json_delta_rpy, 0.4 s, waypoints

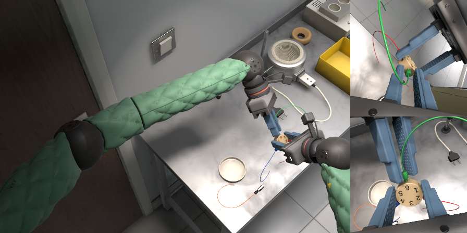R 712 -397 190, 56 45 -70, 63 -77 1, 39. L 734 -379 208, -55 -45 -70, -83 30 47, 16. Camera 158 -187 1190, 52 9 -85, 8 -100 -6

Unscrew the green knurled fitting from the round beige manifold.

{"right": {"position": {"x": -0.1, "y": 0.1, "z": 0.2}, "grip": 0.27}, "left": {"position": {"x": -0.1, "y": -0.2, "z": -0.3}, "rotation": {"roll": -21.3, "pitch": -30.5, "yaw": -31.7}}}
